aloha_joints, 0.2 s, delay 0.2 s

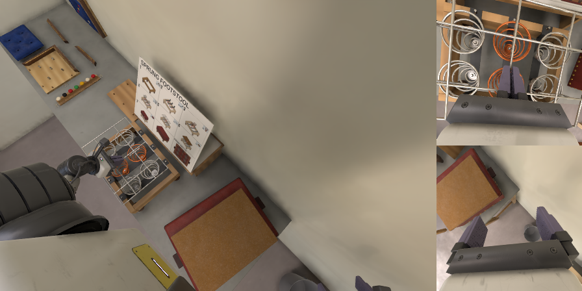R joints 75 90 -123 137 -141 25 17, 284 -315 392, 37 44 -82, 77 -64 0, 94. L joints -45 4 45 104 -114 55 -65, 100 499 204, 57 -6 -82, -11 -99 0, 3. Torso joints 663. Base. Camera 201 36 1005, 26 23 -94, 66 -75 0
[-0.782, 0.078, 0.786, 1.813, -1.984, 0.955, -1.133, 0.03, 1.300, 1.572, -2.152, 2.398, -2.468, 0.440, 0.298, 1.00, 0.663, 0.000, 0.000, 0.000]

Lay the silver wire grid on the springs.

[-0.743, 0.074, 0.774, 1.737, -1.980, 0.931, -1.191, 0.00, 1.300, 1.571, -2.152, 2.398, -2.470, 0.440, 0.301, 1.00, 0.663, 0.000, 0.000, 0.000]
